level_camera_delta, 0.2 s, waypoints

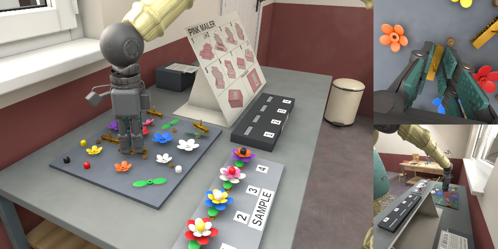R -128 366 582, 0 100 0, -6 0 100, 18. Base. Camera 404, 0 48 88, 100 -1 0

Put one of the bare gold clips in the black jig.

R500501500500500500499 B500500500
